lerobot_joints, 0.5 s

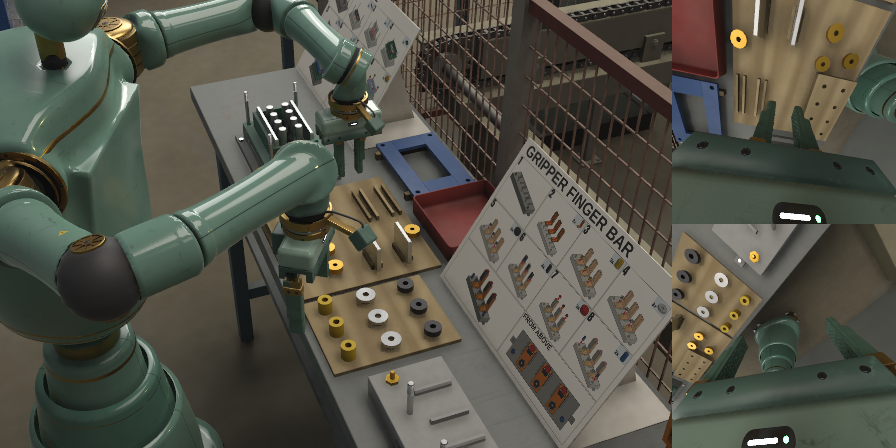R joints 121 49 -105 104 -109 109 -152, 472 -246 220, 0 -1 -100, -17 -98 1, 110. L joints 100 41 -92 100 126 -109 28, 493 193 141, 0 1 -100, -92 -40 -1, 24. Torso joints 332. Base. Camera 607 -1144 1041, -8 79 -61, 100 9 -2
{"right_j1.pos": 120.5, "right_j2.pos": 48.7, "right_j3.pos": -105.3, "right_j4.pos": 104.0, "right_j5.pos": -109.5, "right_j6.pos": 108.5, "right_j7.pos": -151.8, "right_grip.pos": 100, "left_j1.pos": 99.5, "left_j2.pos": 41.0, "left_j3.pos": -91.9, "left_j4.pos": 100.2, "left_j5.pos": 126.3, "left_j6.pos": -108.9, "left_j7.pos": 27.7, "left_grip.pos": 22, "t1.pos": 331.6, "forward.pos": 0.0, "left.pos": 0.0, "turn_left.pos": 0.0}

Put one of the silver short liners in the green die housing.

{"right_j1.pos": 120.5, "right_j2.pos": 48.7, "right_j3.pos": -105.3, "right_j4.pos": 104.0, "right_j5.pos": -109.4, "right_j6.pos": 108.5, "right_j7.pos": -151.8, "right_grip.pos": 100, "left_j1.pos": 93.3, "left_j2.pos": 22.1, "left_j3.pos": -91.6, "left_j4.pos": 81.1, "left_j5.pos": 119.3, "left_j6.pos": -104.0, "left_j7.pos": 24.8, "left_grip.pos": 22, "t1.pos": 331.6, "forward.pos": 0.0, "left.pos": 0.0, "turn_left.pos": 0.0}
